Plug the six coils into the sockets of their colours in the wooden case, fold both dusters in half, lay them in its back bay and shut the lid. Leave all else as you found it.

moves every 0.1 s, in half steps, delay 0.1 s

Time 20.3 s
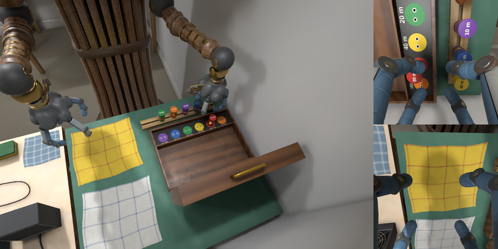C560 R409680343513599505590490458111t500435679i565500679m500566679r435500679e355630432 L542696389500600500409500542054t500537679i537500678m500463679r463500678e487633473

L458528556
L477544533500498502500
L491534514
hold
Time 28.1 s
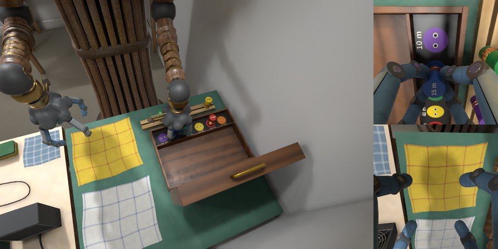C560 R409680343513599505590490458111t500435679i565500679m500566679r435500679e356630432 L508712361501600500409501541029t500524678i527499679m499475678r477500678e489635463

L500496504t500505499i504500499m500496499r494500499
L500478502t500512501i511501500m501488501r486500501
L500454502r488500501
L492434512i506501500m501492501
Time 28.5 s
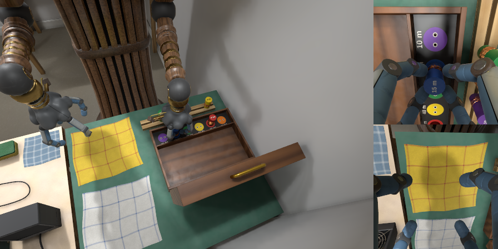C560 R409680343513599505590490458111t500435679i565500679m500566679r435500679e355630432 L508707361501600500409501541049t500534678i536499678m500466678r467500678e489635464

L481428525r497500501
L464448549i499500500
L447478572502500502500
L441500580
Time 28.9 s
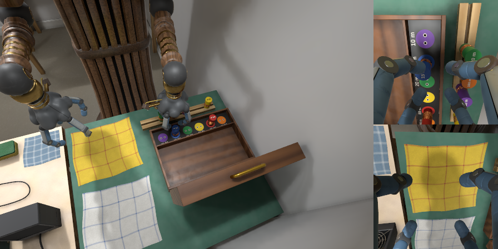C560 R409680343513599505590490458111t500435679i565500679m500566679r435500679e355630432 L500696370500600500409500541054t500536678i537500678m500463678r464500679e485633474

L445512576
L460530554
L479542529
L494532512
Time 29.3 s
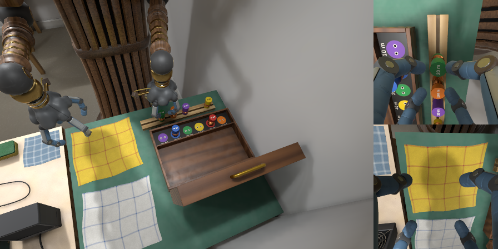C560 R409680344513599505590490458111t500435679i565500679m500566679r435500679e356630432 L491702382500600500409500541054t500537678i536500678m500463678r464500679e481629485

hold
L500500502500498500500
hold
L500500502500500500500
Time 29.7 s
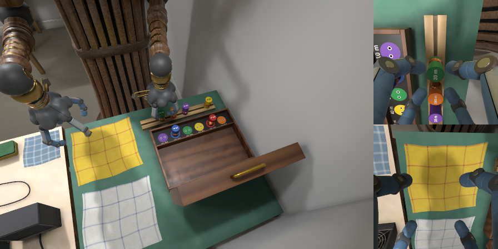C560 R409680343513599505590490458111t500435679i565500679m500566679r435500679e356630432 L491703382500600500409500541054t500537678i536500678m500463678r464500679e481629486

L500502502t500499500i499500500m500501500r502500500
L500516502t500496500i496500500m500504500r505500500
L500534500
L502546500t500496500i496500500m500504500r505500500
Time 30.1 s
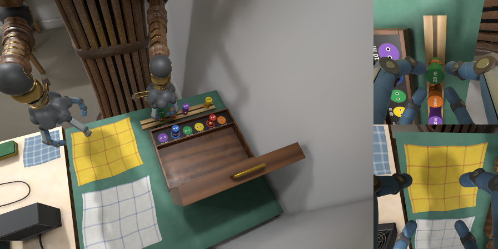C560 R409680344513599505590490458111t500435679i565500679m500566679r435500679e356630432 L490706382500600500409500541049t500534678i535500678m500465678r466500679e481629486

L502544502t500496500i496500500m500504500r505500500
L500528502t500496500i496500500m500504500r505500500
Lt500496501i496500501m500504501r505500500
L500500502t500496501i496500501m500504501r505500500
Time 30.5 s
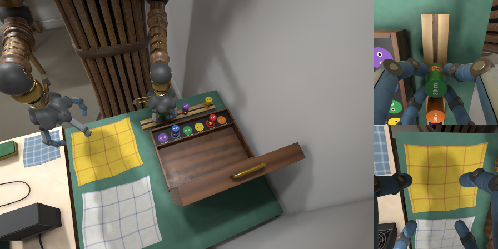C560 R409680343513599505590490458111t500435679i565500679m500566679r435500679e356630432 L490714382500600501409500541039t500529679i530500679m500470679r473500679e482629484

Lt500496500i495500500m500505500r505500500
Lt500494500i494500500m500506500r506500500
Lt500494500i494500500m500506500r506500500
Lt500500499i499500499m500506499r501500499
